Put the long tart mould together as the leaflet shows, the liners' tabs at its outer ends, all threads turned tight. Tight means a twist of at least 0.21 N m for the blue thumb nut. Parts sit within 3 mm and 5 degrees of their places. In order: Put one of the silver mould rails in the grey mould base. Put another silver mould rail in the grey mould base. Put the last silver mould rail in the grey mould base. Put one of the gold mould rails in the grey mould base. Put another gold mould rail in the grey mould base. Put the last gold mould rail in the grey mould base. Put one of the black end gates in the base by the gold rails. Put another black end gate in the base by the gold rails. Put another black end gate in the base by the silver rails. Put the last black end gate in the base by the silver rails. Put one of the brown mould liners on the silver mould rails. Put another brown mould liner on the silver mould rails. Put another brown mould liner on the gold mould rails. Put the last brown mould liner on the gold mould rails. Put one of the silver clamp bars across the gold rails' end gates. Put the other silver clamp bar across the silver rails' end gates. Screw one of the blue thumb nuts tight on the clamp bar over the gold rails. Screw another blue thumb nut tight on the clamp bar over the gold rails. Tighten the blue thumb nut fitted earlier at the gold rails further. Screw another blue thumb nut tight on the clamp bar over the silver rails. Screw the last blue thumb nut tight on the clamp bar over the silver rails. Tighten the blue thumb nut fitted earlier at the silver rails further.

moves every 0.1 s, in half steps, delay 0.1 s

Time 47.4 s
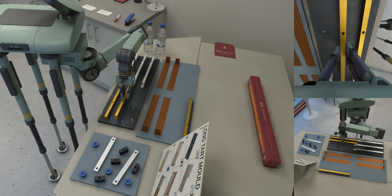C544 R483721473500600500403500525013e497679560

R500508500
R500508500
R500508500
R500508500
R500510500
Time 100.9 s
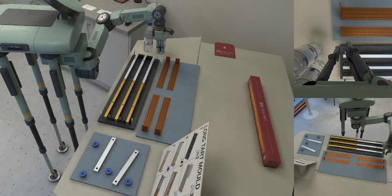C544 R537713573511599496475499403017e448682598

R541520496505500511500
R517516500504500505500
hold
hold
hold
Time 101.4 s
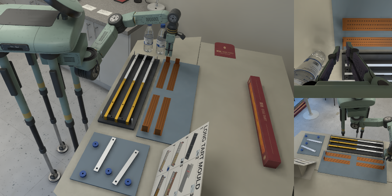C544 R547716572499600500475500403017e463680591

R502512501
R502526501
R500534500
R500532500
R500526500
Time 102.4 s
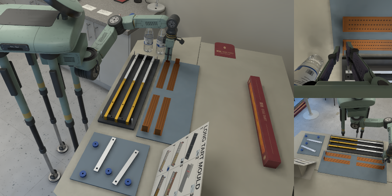C544 R547725572500600500475500403017e462684593

hold
R500500500500500500500
hold
hold
hold
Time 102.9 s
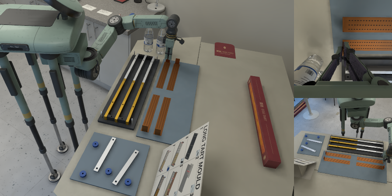C544 R548725572500600500475500403003e462684594

hold
hold
hold
hold
R500476500
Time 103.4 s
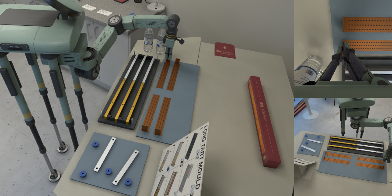C544 R548725572500600500475500403002e462684594

R497452501
R490426500
R479420503498500499500
R449440504497500493500
R418468507495500489500
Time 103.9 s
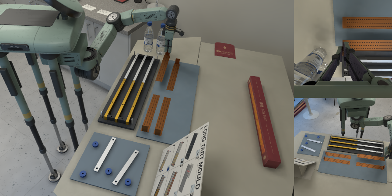C544 R544709573501600500475500403002e461678591

R397486510495500487500
R390496510493500488500
R387500510493500488500
R387502510492500487500
R397506510493500488500e379530508
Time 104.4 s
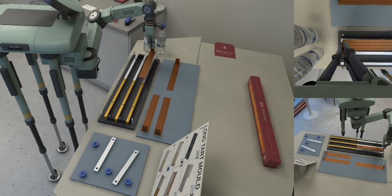C544 R517706575515599496475500403002e431681600

R411512507494500491500e385518495
R442526504496502495500e421520495
R473538501497502498500
R493530500
hold
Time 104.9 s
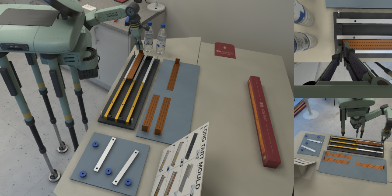C544 R500713576521597493474499403002e407688601

hold
hold
hold
R499504502
R499506502501500498500
R500508500
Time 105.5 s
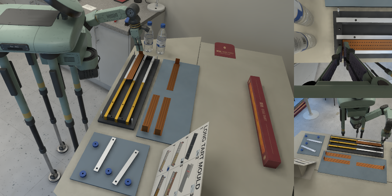C544 R500713577521597493474499403002e406689601

R500510500
R498510499
R497508501
R497506501
R497504501
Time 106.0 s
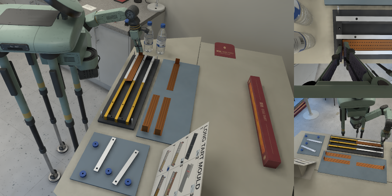C544 R500716577522597494474499403002e405690601

R500502500502502508500
R506502499503502517500
R508502498505502521500
R508502498505502521500
R507502497507502519500
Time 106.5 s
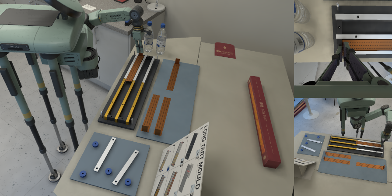C544 R501717576511599496474499403002e411686601

R507504497505502518500
R504508498502500511500
R501508498502500504500
R500510500
R500510500
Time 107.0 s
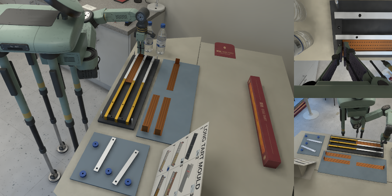C544 R502718576500600500474500403002e418681600

R500510500
R500510500
R501512498500500500500
R501512498
hold
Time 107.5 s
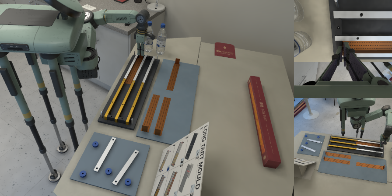C544 R502722576500600500474500403002e418682601

R500502500
hold
hold
R500500500500500500511
hold
hold
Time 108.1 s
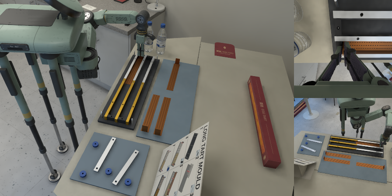C544 R502722576500600500474500403009e418683601

hold
hold
hold
R502478501
R510458500
R537460496
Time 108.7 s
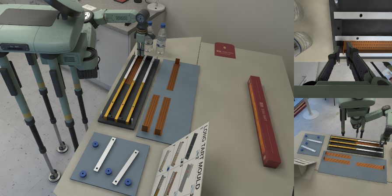C544 R503719576500600500474500403017e418682600

R569472491
R597488488
R608496486
R611500486
R611500486
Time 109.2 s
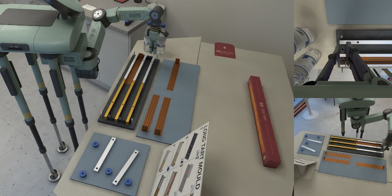C544 R525714573499600499474499403017e438677598

R614500485
R613502487
R610502487
R603504487
R579510490
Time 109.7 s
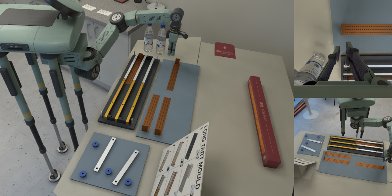C544 R554714570499600499474499403017e466676588

R549514495
R523510498
R507504500
hold
hold
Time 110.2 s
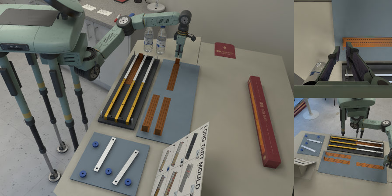C544 R563716568500600500474499403017e477678582

R499512502500498500500
R499524502
R500532500
R498532499
R498526499
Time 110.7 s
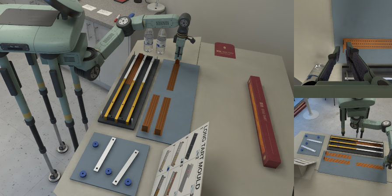C544 R563721568500600500475500403017e476680583

R500518500
R500510500
hold
hold
R500500500500500500483
hold
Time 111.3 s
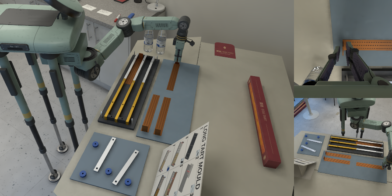C544 R563724568500600500475500403017e476682584

hold
hold
hold
hold
hold
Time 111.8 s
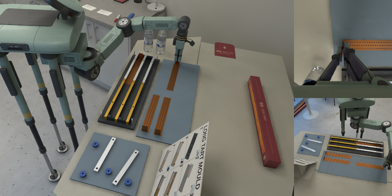C544 R563725568500600500475500403002e476682584

hold
hold
hold
R500482500
R499460502
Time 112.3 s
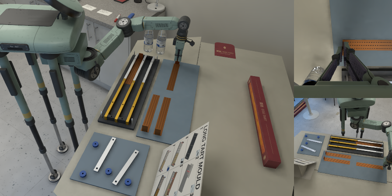C544 R563724568500600500475500403002e476682584

R496436499
R488426499499500497500
R464436503499500494500
R437456508497500493500
R417478509497500491500
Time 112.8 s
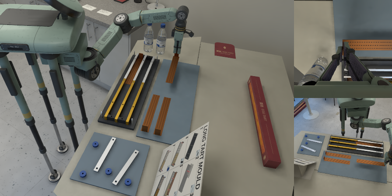C544 R558709569503600500475501403002e473675583

R407492509495500489500
R402500509492500490500
R400502509492500490500
R398502508493500488500
R402502509495502489500
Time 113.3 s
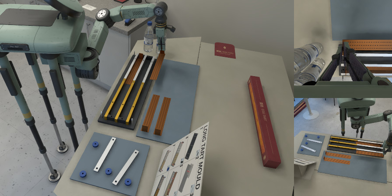C544 R532707571514599496475500403002e444675596

R412506508494502491500
R428514507494500494500
R453526505
R480534501498500499500
R496526499
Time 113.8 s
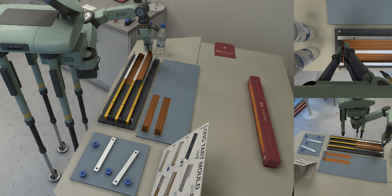C544 R514711573521597494475499403002e420682601

R497510501497500501500
hold
R500500500
hold
R500504500500500500500
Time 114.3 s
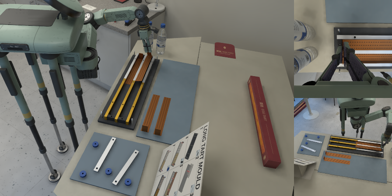C544 R514713573521597493475498403002e419684601

R500508500
R500508500
R500508500500500500500
R498508499
R498510499
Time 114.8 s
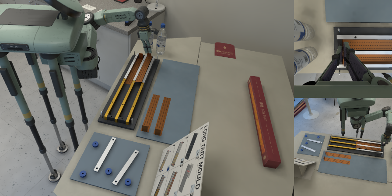C544 R514715573521597493475499403002e419685602

R497506501
R496502502
R500500500502500508500
R506502499503500517500
R508504498505502521500
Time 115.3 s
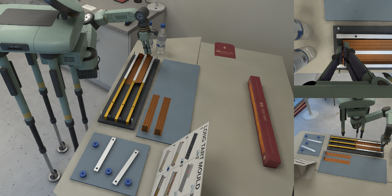C544 R514716573518598494475499403002e419685602

R508504498505502521500
R507504497507500519500
R507504497506500516500
R506506499503500509500
R503508499
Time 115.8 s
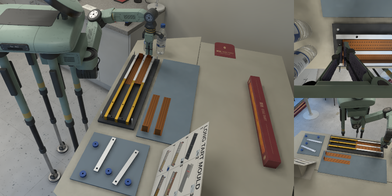C544 R516718572501600499474499403002e431678599

R500510500
R500510500500500500500
R500510500
R501510498500498500500
R500512500
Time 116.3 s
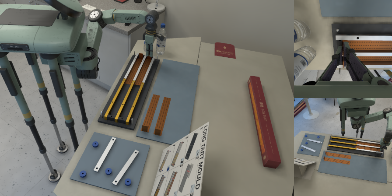C544 R516720572500600500475500403002e432679599

R500512500
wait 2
R500500500500500500500
hold
R500500500500500500511
hold
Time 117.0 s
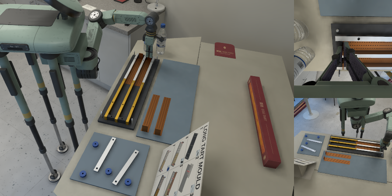C544 R516722572500600499475499403002e432680600

hold
hold
hold
hold
R500482500
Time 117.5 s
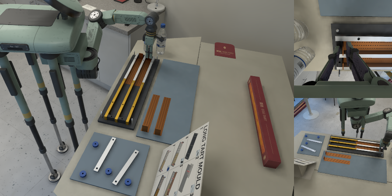C544 R516722572500600499475500403017e432680600

R500464500
R501456498
R500460500e511492495
R500476500e510502500
Re506504502
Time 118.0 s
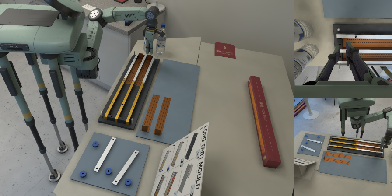C544 R516713572500600499475500403017e433677598

hold
R500500500
hold
Re508516506
Re513528509
hold
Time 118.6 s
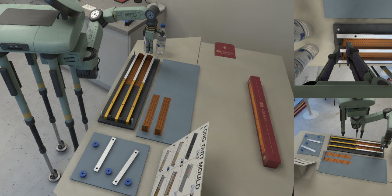C544 R516713572500600499475499403017e434679599

hold
hold
hold
hold
B499497500
B496492500
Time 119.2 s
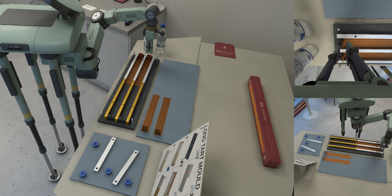C544 R516713572500600499475499403017e435681600

B492484500
B488477500
B484470500
B482466500
B481463500
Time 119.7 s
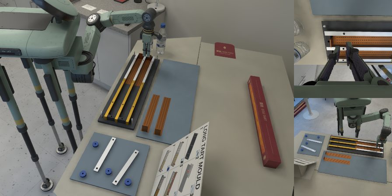C544 R510713561500600499475499403017e430681591

B481461500
B480460500
B480461500
B481465500
B483468500
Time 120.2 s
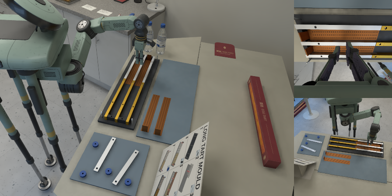C544 R500713540500600500475500403017e420681570

B486473500
B490480500
B493486500
hold
hold
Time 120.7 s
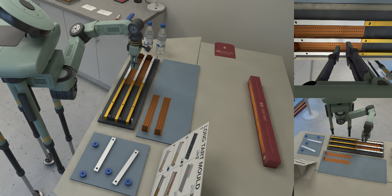C544 R494713528500600500475500403017e413681556

hold
hold
hold
hold
hold
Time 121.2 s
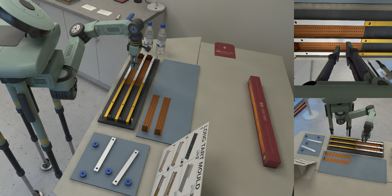C544 R494713529500600499475500403017e413681556

R503500478
R506500451
R513500417
R517502393
R519502375
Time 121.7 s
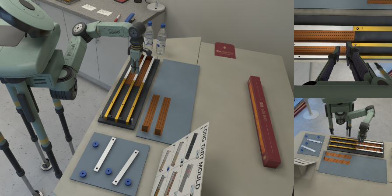C544 R496713516500600500475500403017e417679555

R518502373
R517502367
R517502371e589494461
R519500368e601502455
R522502368e609512446
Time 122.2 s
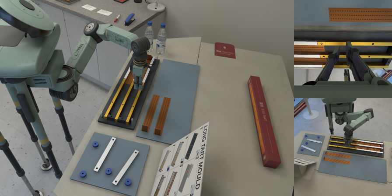C544 R501713481500600500475500403017e436672546

R520502371e600504435
R519502368e593496423
R518500370e592506417
R518500373e585506410
R517504381e567496408
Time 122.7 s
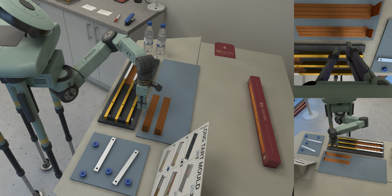C544 R506714446499600500475500403017e463673527

R516504397e548490419
R510508425e534498439
R508512452e527514463
R506510480e517516485
Re507508497
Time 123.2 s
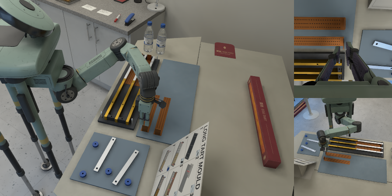C544 R509716425500600500475500403017e476673508

R500500500500502500500
hold
hold
R499512502
R499524502
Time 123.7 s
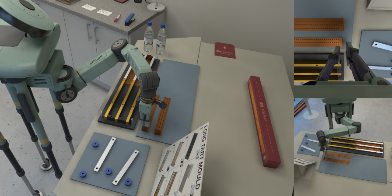C544 R509716425500600500474500403017e477674507

R502532501
R502532501
R500526500
R500518500
R500510500
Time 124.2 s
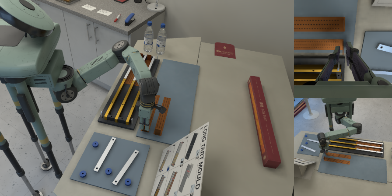C544 R509724425500600500474500403017e478677509

hold
hold
R500500500501500498483
hold
hold
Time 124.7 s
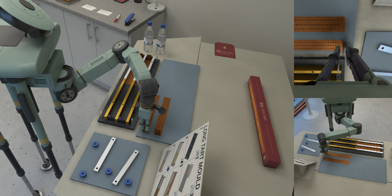C544 R509725425500600500474500403015e478678509

hold
hold
hold
hold
hold
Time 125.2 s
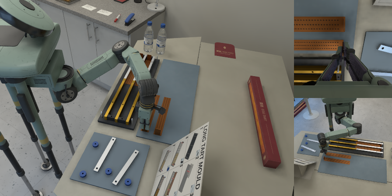C544 R509725425500600500474500403002e478677509

hold
hold
R500476500
R497450501
R491428503
